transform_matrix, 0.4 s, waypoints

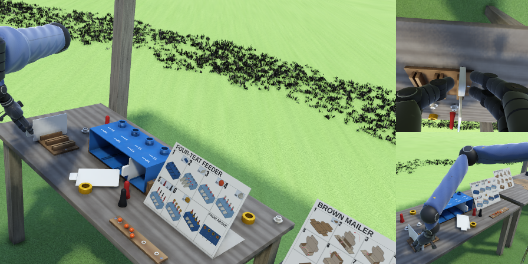R 791 180 91, 45 -23 -86, 45 90 0, 26, tips 0 -25 176, 15 23 178, -15 24 178. Base. Camera -798 -1081 1093, 88 22 -43, 31 -94 14
matrix: -0.775 0.445 0.448 0.791 0.384 0.895 -0.225 0.180 -0.502 -0.002 -0.865 0.091; gripper: 0.026; thumb: 0.000 -0.025 0.176; index: 0.015 0.023 0.178; middle: -0.015 0.024 0.178
base: 0.000 0.000 0.000

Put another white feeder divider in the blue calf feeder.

matrix: -0.775 0.443 0.451 0.797 0.384 0.897 -0.221 0.177 -0.502 0.001 -0.865 0.079; thumb: 0.000 -0.024 0.177; index: 0.015 0.023 0.177; middle: -0.015 0.023 0.178
